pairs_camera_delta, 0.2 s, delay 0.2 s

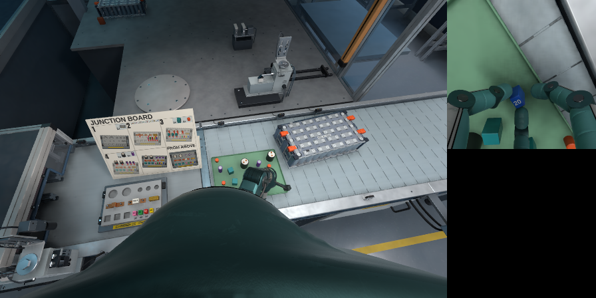R 160 175 833, 0 50 87, -81 51 -29, 28, tips 0 -22 153, 19 11 152, -19 11 152. Base. Camera 843, 0 -50 -87

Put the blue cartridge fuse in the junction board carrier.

position x=+0 y=+0 z=+0 grip=-15 thumb thumb_x=+0 thumb_y=+8 thumb_z=+0 index index_x=-6 index_y=-3 index_z=+0 middle middle_x=+6 middle_y=-3 middle_z=+0 | base forward=+0 left=+0 turn_left=+0.0
